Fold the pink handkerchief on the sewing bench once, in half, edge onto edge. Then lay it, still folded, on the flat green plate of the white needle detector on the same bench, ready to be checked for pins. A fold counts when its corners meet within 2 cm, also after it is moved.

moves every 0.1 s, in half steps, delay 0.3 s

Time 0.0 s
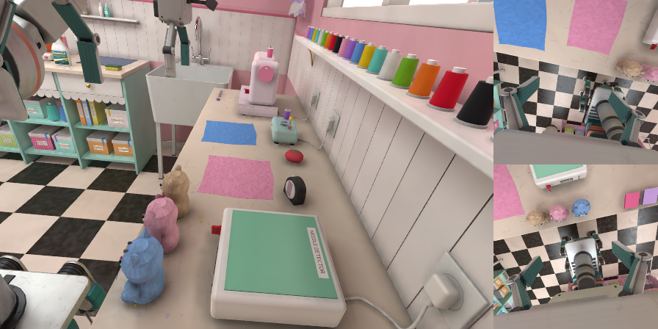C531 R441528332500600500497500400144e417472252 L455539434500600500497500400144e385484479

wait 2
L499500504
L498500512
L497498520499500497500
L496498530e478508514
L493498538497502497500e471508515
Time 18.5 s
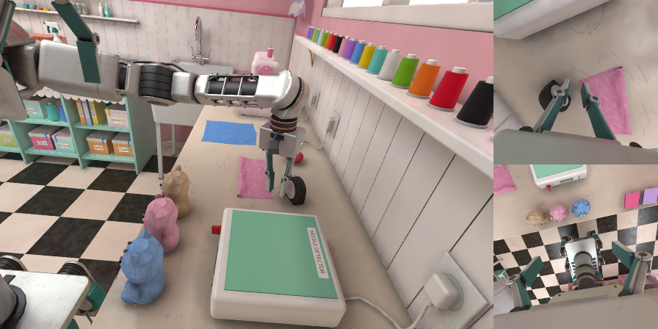C531 R441528332500600500497500400144e417472252 L529600393507600500413506550026e446546421

L491496507497452501500
L491496507497452501500
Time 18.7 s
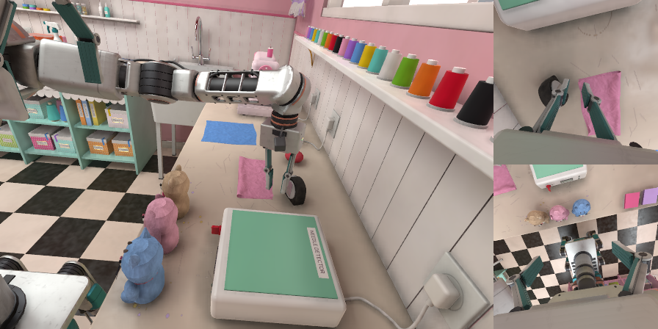C531 R441528332500600500497500400144e417472252 L528599393506600501407505537030e446545421

L489496507499450502500
L490496509499450502504
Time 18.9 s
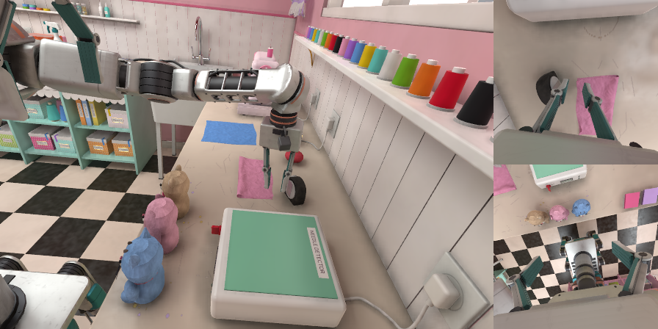C531 R441528332500600500497500400144e417472252 L528598394506600501403505524033e446545422

L490496509497450501500
L491496507497452501503
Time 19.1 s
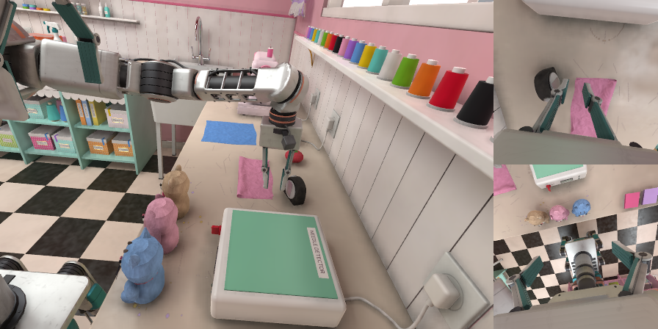C531 R441528332500600500497500400144e417472252 L527598395505600501401505510033e446545423

L491496507497452501500
L491496507499452502500
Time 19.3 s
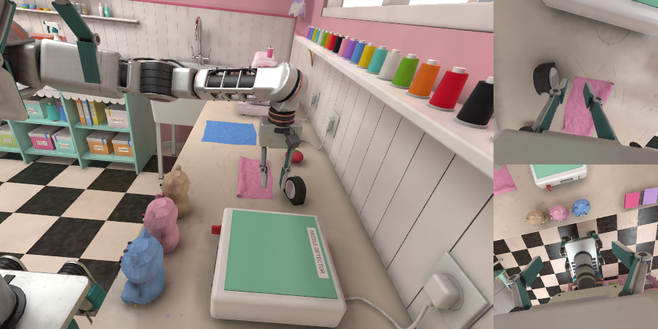C531 R441528332500600500497500400144e417472252 L526597395505600502400505496037e446545424

L491496507499452502500
L491496507500452500504
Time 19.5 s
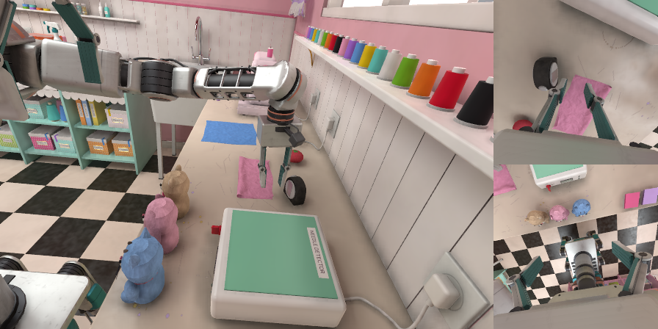C531 R441528332500600500497500400144e417472252 L525597396504600502402505482040e445545425

L491496507498452499500
L491496507497452501503
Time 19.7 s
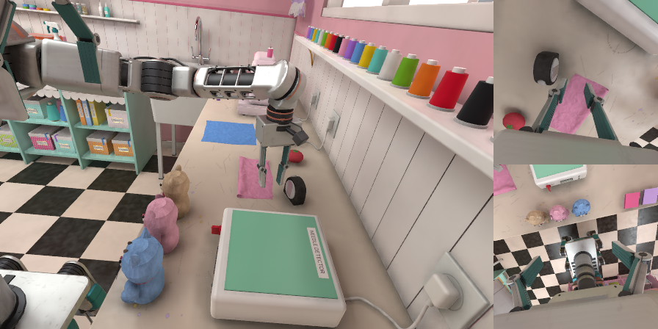C531 R441528332500600500497500400144e417472252 L525597397504600502405504469040e445544426

L491496507497450501500
L491496507497450501500e497486516
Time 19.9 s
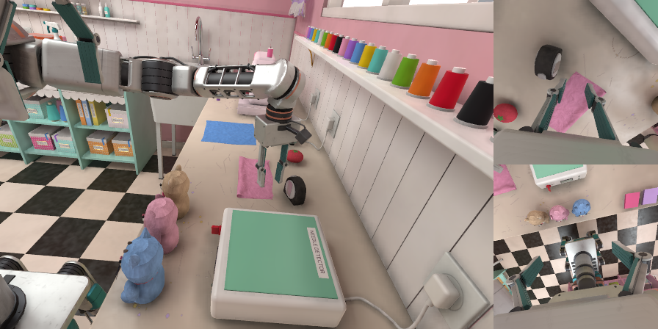C531 R441528332500600500497500400144e417472252 L524596397503600502410504456044e445544427

L491496507497452501500
L490496509497452501505
